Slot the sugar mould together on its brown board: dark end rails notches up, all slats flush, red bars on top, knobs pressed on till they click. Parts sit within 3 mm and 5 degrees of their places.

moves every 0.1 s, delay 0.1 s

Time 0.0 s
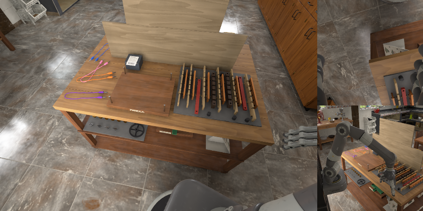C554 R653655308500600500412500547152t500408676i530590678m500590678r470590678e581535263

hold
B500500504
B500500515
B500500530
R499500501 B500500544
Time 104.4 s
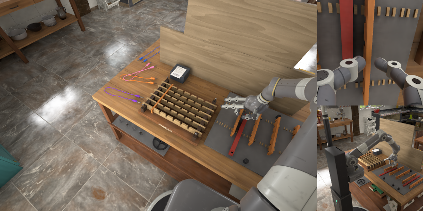C554 R626705381484598510417482553015t500480675i530624657m500518678r470624657e607577303

R500507499
R500504500
hold
hold
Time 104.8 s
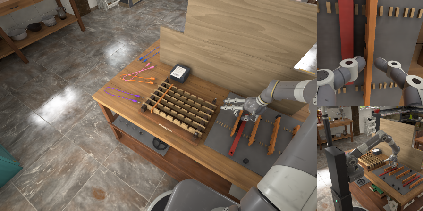C554 R626709381484598510417481552015t500480675i530624657m500518678r470624657e608578303

Rt500504500m500495500
hold
Rt500504500m500495500
Rt500504500m500495500
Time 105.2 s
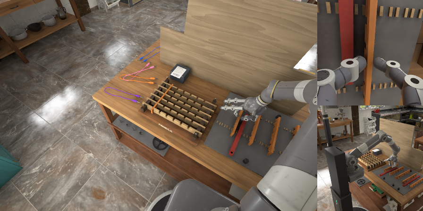C554 R626709381484598510417481552009t500482675i530624657m500515678r470624657e608578303

Rt500502499m500495498r500500501
Rt500507497i500495504m500487494r500496504
Rt500512495i500493506m500480490r500493506
Rt500513494i500492506m500480490r500493506
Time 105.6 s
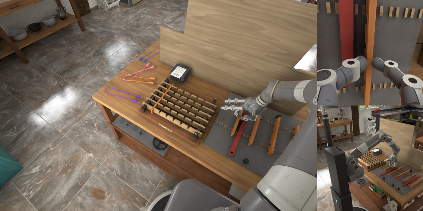C554 R626709381484598510417481552005t500483676i530622659m500512678r470623659e608578303

R500495500t500514494i500492506m500480490r500492506
R500486500i500492506r500492506
R500474500i500492505m500480491r500492506
R499461500i500492505r500492505
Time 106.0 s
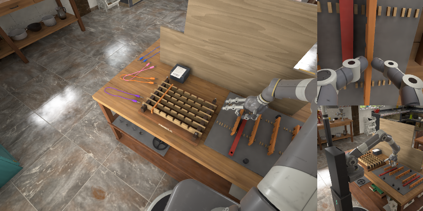C554 R626706381484598511417481552004t500484675i530613666m500512677r470614665e607576302

R492455502i500492505r500492505
R481457505i500492505r500492505
R467468509i500492505r500492504
R456483513
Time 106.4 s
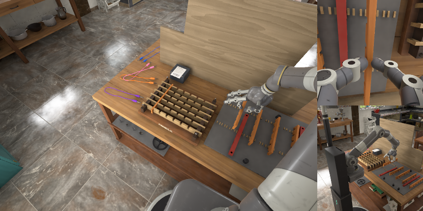C554 R621686383485598511417481552004t500484675i530602673m500512677r470604672e602566298

R451495515
R449499515r500496502
R449500514
R449500514500500501500
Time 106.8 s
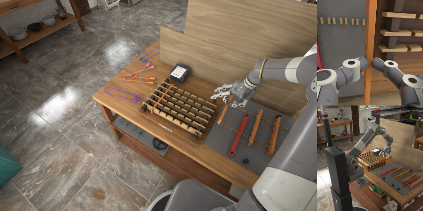C554 R599684389485598510417481552004t500484675i530598675m500512677r470597675e592561301

R449500515
R450499515
R450499514
R449499514
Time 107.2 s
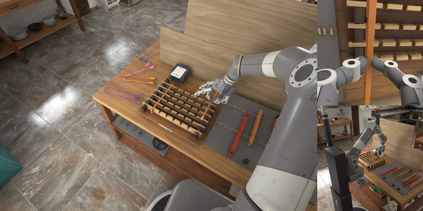C554 R576684395484598510417481553004t500484675i530598675m500512677r470596676e583560306

R449500515
R450500515e472503513
R450500514e471504512
R448500514e474506512
